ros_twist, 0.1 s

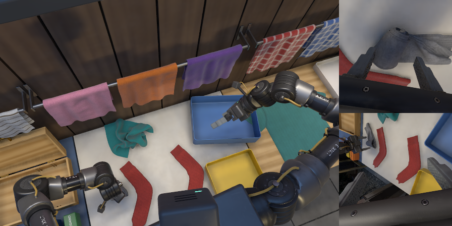R 395 -332 349, 10 64 -76, 37 -74 -57, 110. L 353 183 57, 12 6 -99, 89 44 14, 70. Camera 111 17 1284, 38 -17 -91, -39 -92 0

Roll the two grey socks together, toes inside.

right_twist: {linear: {x: 0.002, y: 0.173, z: -0.059}, angular: {x: -0.03, y: -0.18, z: 0.72}}
right_gripper: {position: 0.110}
left_twist: {linear: {x: 0.000, y: 0.000, z: 0.000}, angular: {x: 0.00, y: 0.00, z: 0.00}}
left_gripper: {position: 0.070}
